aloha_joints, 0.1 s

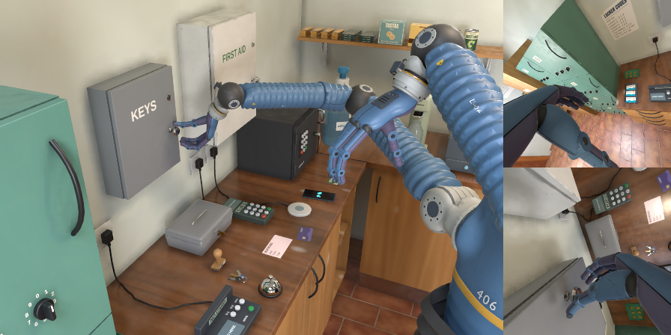R joints 13 107 -4 94 -98 66 24, 645 -871 474, 89 -39 -24, -29 -7 -95, 55, tips 15 7 144, 23 78 142, 6 77 142, -10 78 137. L joints 126 19 -64 104 96 -115 87, 435 -69 695, 0 0 -100, -100 0 0, 116, tips 15 27 139, 23 -111 142, 6 -111 142, -11 -111 137. Torso joints 476. Camera 883 561 1092, -29 -83 -47, -94 33 -1
[2.203, 0.324, -1.114, 1.815, 1.673, -2.011, 1.512, 1.00, 0.015, 0.027, 0.139, 0.023, -0.111, 0.142, 0.006, -0.111, 0.142, -0.011, -0.111, 0.137, 0.228, 1.869, -0.078, 1.641, -1.704, 1.145, 0.422, 0.48, 0.015, 0.007, 0.144, 0.023, 0.078, 0.142, 0.006, 0.077, 0.142, -0.010, 0.078, 0.137, 0.476]

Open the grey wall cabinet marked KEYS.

[2.204, 0.326, -1.113, 1.817, 1.675, -2.012, 1.514, 1.00, 0.015, 0.027, 0.139, 0.023, -0.111, 0.142, 0.006, -0.111, 0.142, -0.011, -0.111, 0.137, 0.156, 1.871, -0.024, 1.611, -1.700, 1.126, 0.415, 0.39, 0.015, 0.012, 0.144, 0.023, 0.074, 0.142, 0.006, 0.072, 0.142, -0.010, 0.073, 0.137, 0.476]
